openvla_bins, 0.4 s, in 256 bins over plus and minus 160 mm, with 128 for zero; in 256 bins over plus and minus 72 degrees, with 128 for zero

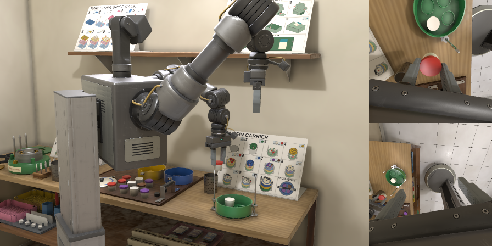R 236 -55 1341, 0 98 19, -20 19 -96, 110. L 149 172 1824, 0 98 19, -82 11 -57, 41. Camera 715, 0 -98 -19

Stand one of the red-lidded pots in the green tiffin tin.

128 128 128 128 128 128 255 170 126 65 128 128 128 72
